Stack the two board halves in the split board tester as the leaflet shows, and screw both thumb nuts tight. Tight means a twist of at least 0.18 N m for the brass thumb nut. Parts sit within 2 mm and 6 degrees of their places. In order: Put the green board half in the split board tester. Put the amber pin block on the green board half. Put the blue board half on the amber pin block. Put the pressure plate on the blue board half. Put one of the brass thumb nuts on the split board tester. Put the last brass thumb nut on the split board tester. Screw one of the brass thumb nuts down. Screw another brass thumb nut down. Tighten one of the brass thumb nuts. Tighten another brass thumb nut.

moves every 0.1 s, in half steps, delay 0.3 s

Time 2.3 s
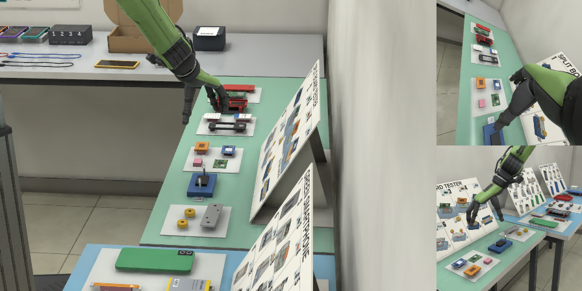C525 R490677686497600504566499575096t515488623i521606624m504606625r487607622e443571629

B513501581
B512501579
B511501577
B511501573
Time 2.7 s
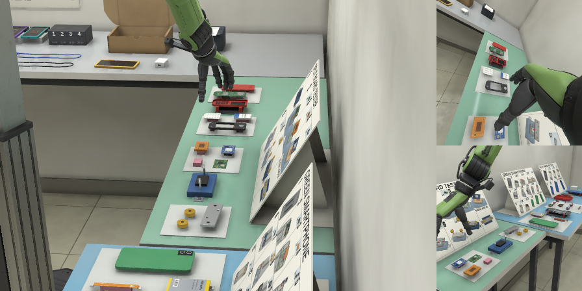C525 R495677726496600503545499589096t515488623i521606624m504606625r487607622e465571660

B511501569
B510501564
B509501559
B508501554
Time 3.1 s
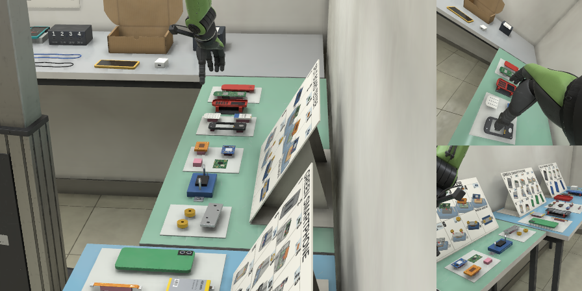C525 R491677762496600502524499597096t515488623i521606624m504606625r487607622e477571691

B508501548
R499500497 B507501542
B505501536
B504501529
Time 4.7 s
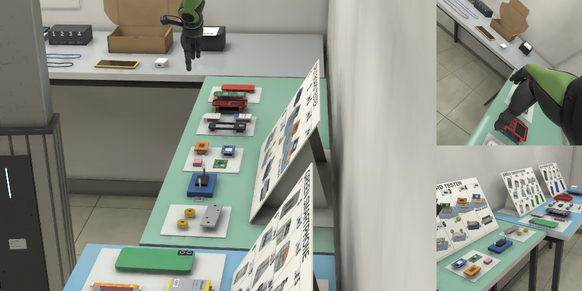C525 R478677787495600500499500600096t515488623i521606624m504606625r487607622e482571722

R499500497 B432502472
B432502473
B433502474
B436501474
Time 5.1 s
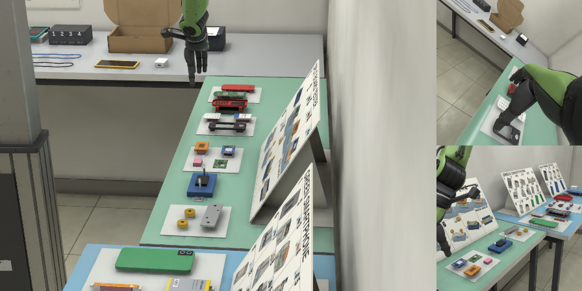C525 R483677751495600501506499600096t515488623i521606624m504606625r487607622e481571687

R500500504 B441501476
B448501478
B455501481
R500500504 B463501485
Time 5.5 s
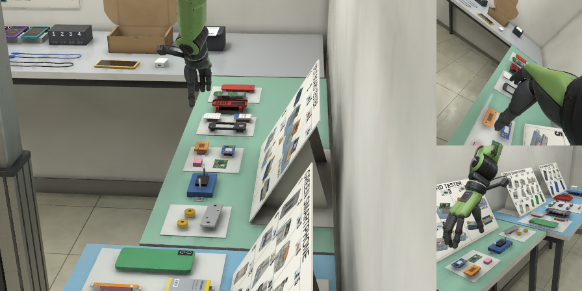C525 R484677716495600502513499599096t515488623i521606624m504606625r487607622e478572648

B473500489
R499500506 B483500494
hold
hold
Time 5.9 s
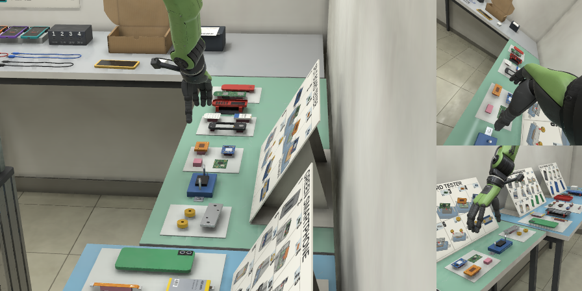C525 R484677686496600502520499598096t515488623i521606624m504606625r487607622e474572621

hold
hold
hold
hold
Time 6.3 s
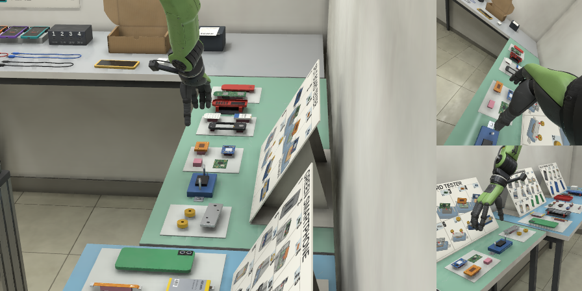C525 R484677684496600502520499598096t515488623i521606624m504606625r487607622e473572616

hold
hold
hold
R500504500
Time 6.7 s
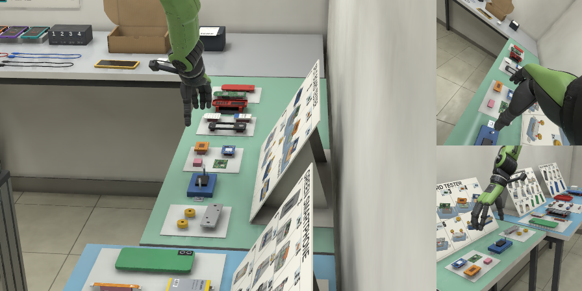C525 R484677683496600502520499598096t515488623i521606624m504606625r487607622e473571615

R498518499e500518500
R498536499e498536499
R500548500e496550494
R501554503e493556492
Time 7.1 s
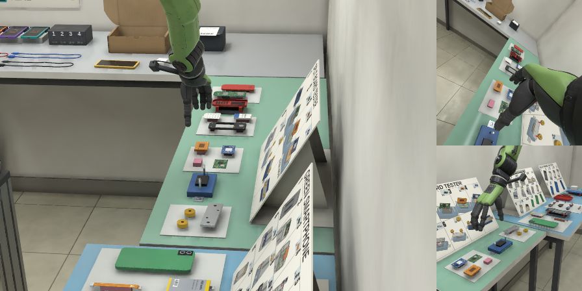C525 R484678683496600502520499598096t515488623i521606624m504606625r487607622e473572615

R501552503e493556492
R501546503e500546500
R499534502e508528511
hold
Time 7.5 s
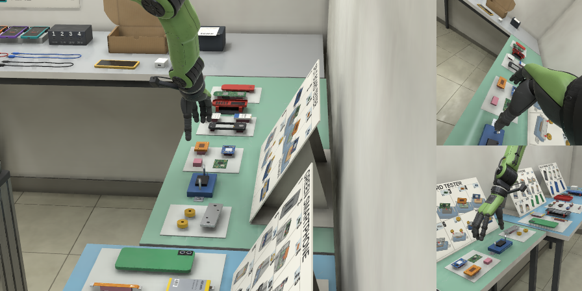C525 R484688683496600503521498598096t515488623i521606624m504606625r487607622e472582614

hold
hold
hold
hold
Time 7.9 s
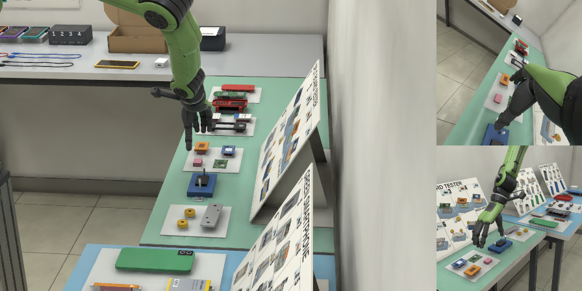C525 R484694683496600502520499598096t515488623i521606624m504606625r487607622e473588615

hold
Rt518509502i501507497m500503500r500501500
Rt548539497i502520490m500516497r499508497
R500500500t559569479i504529482m500529491r498521491
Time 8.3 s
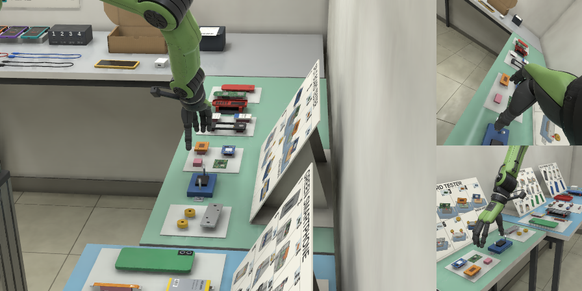C525 R484693683496600502520499598096t515488623i521606624m504606625r487607622e473588615

Rt537588459i505531476m500537482r497526486
Rt499579455m501530481r496526482
Rt481550470m501515488r497516486
Rt484522486i500503496m500505494r498506495
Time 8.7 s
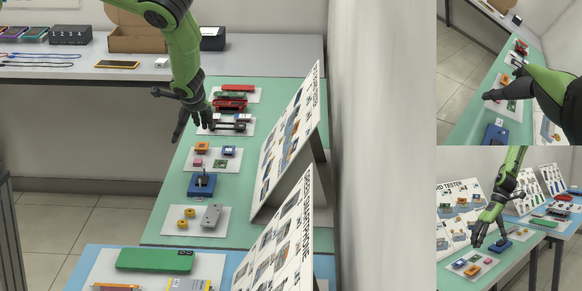C525 R484693683496600502520499598077t572537614i524629612m504629620r486622616e473588615

Rt491504500i497491509m499496503r500499501
Rt495488509i491461525m499461520r501477515
Rt489473513i491430526m500411508r504427513
Rt478461508i495422514m502404471r507405478
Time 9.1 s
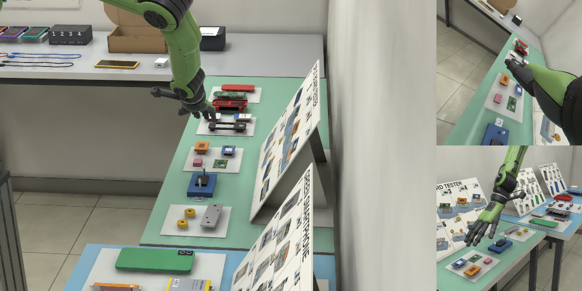C525 R484694683496600502520499598030t561601575i526640601m504651604r483641601e473588615

Rt468456498i499449502m503437451r506428451
Rt475468493i500478497m502479462r504472453
Rt485484494i500493498
Rt493494496m500499496r500500493
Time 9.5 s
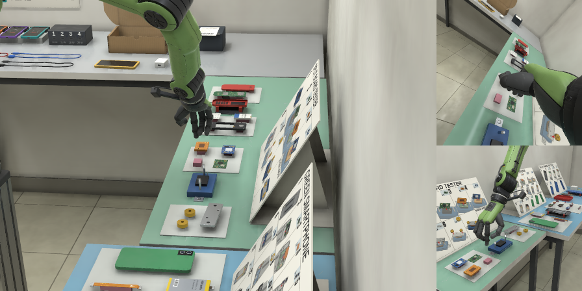C525 R484694683496600502520499598000t542570588i517564628m505552600r488552602e473588615

R501500503500502500500t497498498
R510498512504510497500i500497499
R520496523507522495500t499499499i500496499
R531494531508536493500
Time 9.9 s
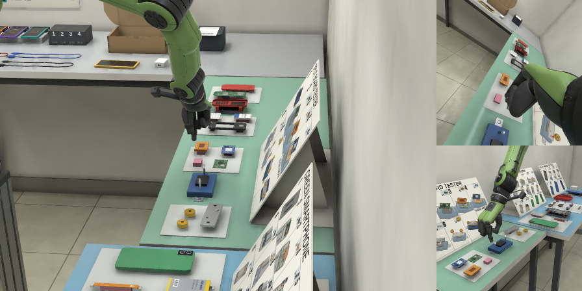C525 R484694683496600502521499598000t522546582i517551625m506543575r490540567e473588615

R538494535511544492500i500499500
R540496531511548492500
R539500524508550493500
R536502518507552495500
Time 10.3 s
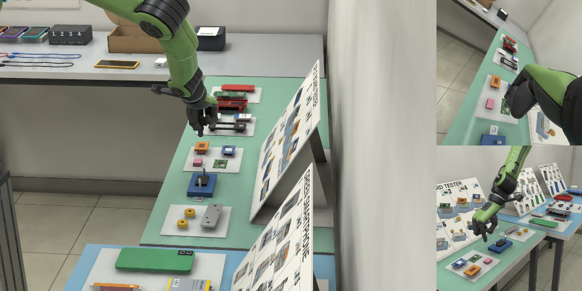C525 R489692688500600507540493592000t521544580i517547624m506543575r490540566e471593614

R532504512504550496500
R526506506502550496500
R521508502501552498500
R514508498502552501500
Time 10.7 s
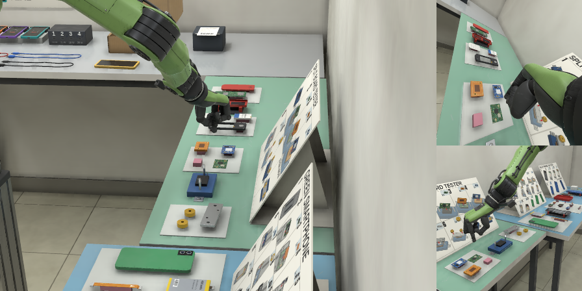C525 R496692692508599511570486570000t521544580i517548624m506543575r490540566e465604613

R508508493501550503500
R502510487500550504500
R497512487500550504500
R491510487500548504500
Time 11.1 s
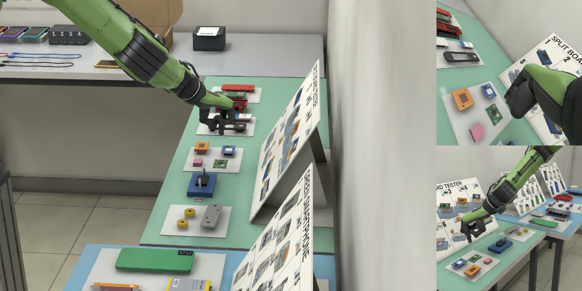C525 R499695691512599509591486539000t521544580i517548624m506543575r490540566e459616615

R488510487500542504500
R487508489500534504500
R490506493501526503500
R494502495499514502500
